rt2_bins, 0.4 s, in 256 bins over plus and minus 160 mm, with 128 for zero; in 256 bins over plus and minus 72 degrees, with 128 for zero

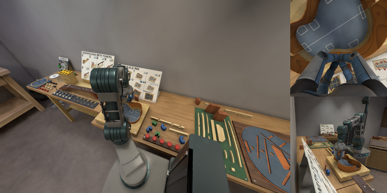R 307 -406 108, -2 -3 -100, 25 -97 2, 1, tips 0 -10 156, 10 0 156, 0 10 157, -10 0 156. Base. Head -69 43. Camera -31 86 694, 26 -68 -68, -94 -35 0

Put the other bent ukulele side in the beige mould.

0 126 128 123 128 126 128 255 128 128 128 128 128 128 128 128 127 128 129 127 128 128 128 128 128
